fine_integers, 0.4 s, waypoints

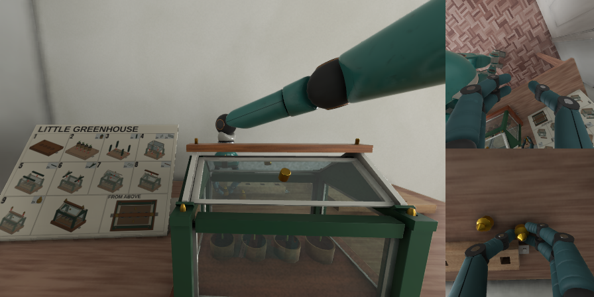R 578 -382 23, 0 -1 -100, 64 77 0, 12, tips 0 -14 144, 12 16 146, -12 14 146. L 314 256 313, -1 0 -100, 97 25 -1, 28, tips 0 23 146, 12 -22 146, -12 -22 147. Base. Head -38 8. Camera 181 -57 247, 78 -61 -14, -61 -79 0
57833,-38238,2257,10660,29535,-84,1237,0,-1443,14420,1152,1633,14622,-1151,1375,14556,31403,25589,31300,-19168,-24824,69,2789,0,2300,14566,1151,-2226,14643,-1152,-2172,14679,0,0,0,-6622,1403

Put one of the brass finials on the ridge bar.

56430,-36527,9981,7351,30540,16,0,0,1059,13114,1152,-755,13524,-1152,-583,13628,31369,25599,31325,-19173,-24827,63,2819,0,2316,14573,1152,-2237,14637,-1152,-2191,14687,11,9,2,-6618,1402
